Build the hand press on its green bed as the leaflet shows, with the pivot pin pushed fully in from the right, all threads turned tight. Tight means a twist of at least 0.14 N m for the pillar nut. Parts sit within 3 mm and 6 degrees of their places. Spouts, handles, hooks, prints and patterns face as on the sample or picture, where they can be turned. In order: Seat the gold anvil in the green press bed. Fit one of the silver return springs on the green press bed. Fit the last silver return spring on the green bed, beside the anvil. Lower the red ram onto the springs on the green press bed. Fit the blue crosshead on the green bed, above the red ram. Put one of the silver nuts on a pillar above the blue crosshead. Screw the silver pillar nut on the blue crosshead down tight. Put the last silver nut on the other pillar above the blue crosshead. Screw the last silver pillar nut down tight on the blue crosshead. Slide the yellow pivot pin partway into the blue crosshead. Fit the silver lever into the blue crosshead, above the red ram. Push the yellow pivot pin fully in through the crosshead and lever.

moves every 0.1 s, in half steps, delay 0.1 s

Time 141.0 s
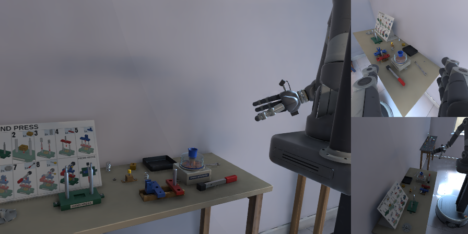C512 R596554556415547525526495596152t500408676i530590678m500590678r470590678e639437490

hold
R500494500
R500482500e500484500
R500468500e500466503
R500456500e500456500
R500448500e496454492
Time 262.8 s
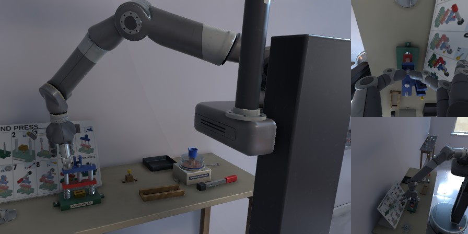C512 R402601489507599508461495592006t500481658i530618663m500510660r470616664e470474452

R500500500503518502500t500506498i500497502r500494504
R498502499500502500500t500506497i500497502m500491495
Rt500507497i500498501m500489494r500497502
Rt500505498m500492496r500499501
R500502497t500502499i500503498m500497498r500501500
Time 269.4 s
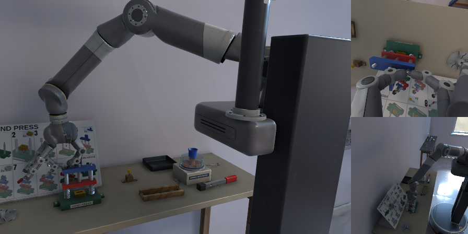C512 R401601487506599508420510440007t500481658i530624657m500512660r470623658e473471467

R500500500504558505500t500504499i500495504m500496498r500497502
R500500500505582506500t500504499r500499501
R500500500507590508500i500496503m500495498r500498501
R500500500507590508500t500505498i500493505m500493497r500499500
R500500500506590509500i500492506r500498501
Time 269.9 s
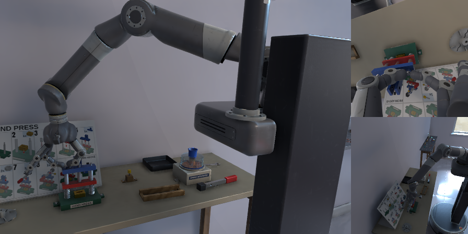C512 R401601488507599508401507488006t500482658i530619662m500511659r470617663e472471463

R502502501506590509500t500506497i500492506m500491496r500494504
R503502500505590506500i500493505m500490495r500492505e495506466
R501502498505588506500t500507497i500494504r500492505
R501502498507588508500m500488494r500492505
R501502498507590508500t500507496i500496502m500488493r500493504
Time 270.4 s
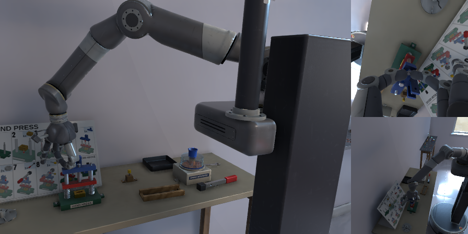C512 R401601488506599508427499568006t500483658i530608669m500512660r470609668e470472455

R501502498507590508500t500508496i500496502m500486492r500493504
R501502498505568506500i500496502r500494503
R501502498502532504500i500494503m500485491r500495503
Ri500494503m500484490r500495503
Ri500494503r500495502
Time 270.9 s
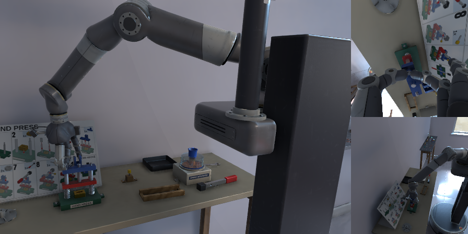C512 R402601488506599508485493599005t500484658i530602673m500512661r470600673e470474449

hold
Rt500504498i500499500m500492495r500499500
Rt500499500i500502499m500499500r500503499
R501502498500478497500t500498500m500501500
R501502498496442495500t500497500m500503500
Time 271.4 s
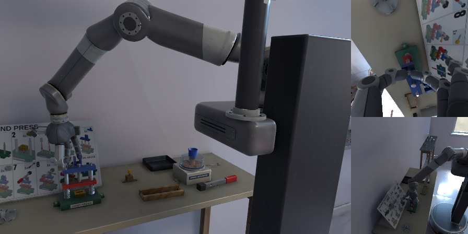C512 R402601488506599509479493597006t500483658i530599674m500513660r470598675e470474449

R500502497493416492500t500495500m500505500
R500502500494408491500t500497500
R499500502496410492500m500503500
R500498500495410494500i500508496m500502500r500508496
R500500500493410492500i500516491r500516491
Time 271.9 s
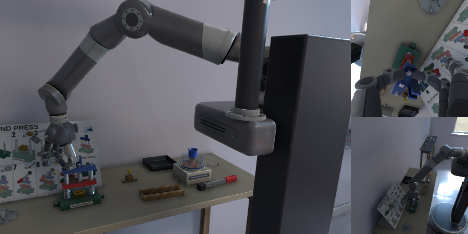C512 R401602488506599509417500556015t500479658i530599674m500517660r470599674e471472455

R500500500494410491500i500516490r500518489e503500522
R500500500495432494500i500513490r500515489
R500500500497468498500i500510492r500511491
Rt500501500i500512490r500508493
hold
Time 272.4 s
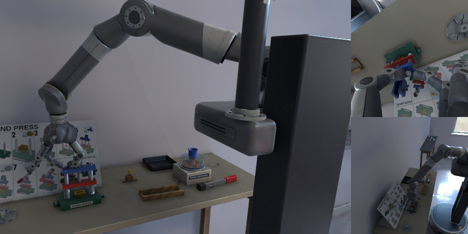C512 R401602488506599508400506501016t500479658i530617664m500518661r470620661e472471461

Ri500505496
R501500498500480497500t500505500i500502498m500494499r500502499
R501500498496444495500
R500500500495418494500
R500498500495410494500t500499500m500495500
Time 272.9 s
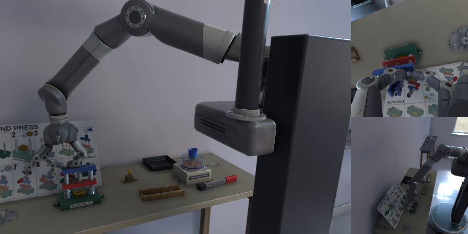C512 R402602487507599508404508474008t500482658i530625657m500514660r470625657e472471463

R498500499496430495500t500501499i500499501m500498499
R498502499498468496500t500502498i500496504m500496498r500496503
R500500500502514501500t500504498i500494505m500497498r500495504
R498500499504558505500r500494505
R500500500504582508500i500496503m500496498r500493505
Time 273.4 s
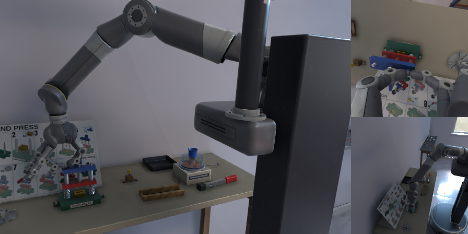C512 R401602487506599509415510448006t500482658i530621661m500512659r470621660e473471467

R500500500506590509500t500505498i500494504m500495498r500493505
R500500500507590508500i500493505m500494497r500493505
R500500500505590506500t500505498i500492506m500493497r500495504
R500500500504590508500t500506497i500493505m500492496r500495504
R500500500507590508500i500494504m500491496r500494504e495506464
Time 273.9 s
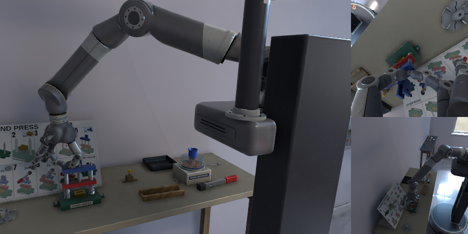C512 R401601488506599508405504531006t500483658i530612667m500512660r470612667e471472460

R501502498507590508500t500507497i500495503m500490495r500494504
R501502498507588508500i500495503m500489494r500495503
R501502498505588506500t500508496i500495503m500488493r500495503
R501502498505590506500i500495503m500487493r500496502
R501502498505570506500i500495502m500486492r500495502
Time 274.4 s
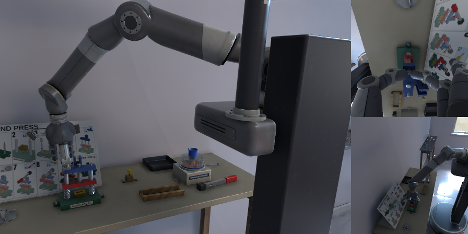C512 R402601488507599508470494595006t500484658i530604672m500512660r470604672e470474450

R501502498502532504500t500508495i500495502m500485491r500495502
Ri500495502r500495503
Ri500496502r500495502
hold
Rt500504498i500499500m500492496r500499500
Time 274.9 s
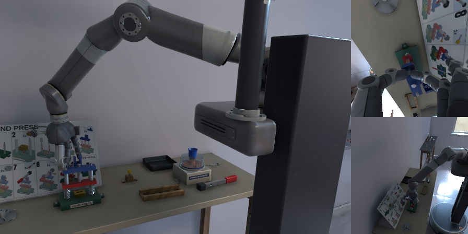C512 R402601488506600508485493599005t500484658i530597675m500513661r470596675e470474449

R501502498t500499500i500502499m500499500r500503499
R500502500500478497500t500498500m500501500
R500502500496442495500t500497500m500503500
R500502500495416494500t500496500m500505500
R500502500496408492500t500497500
R500500500496410492500
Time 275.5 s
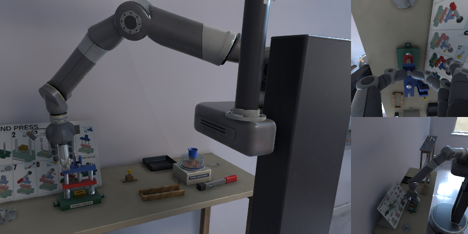C512 R402602488506599508449496586010t500481658i530598674m500515661r470599674e470473453

R500498500493410492500i500511494m500502500r500511494
R500498500493410492500i500518489r500516490
R500500500493412492500i500520488r500516490e503498522
R501500498496432495500i500516489r500515489
R500500500500468497500i500510492r500511491
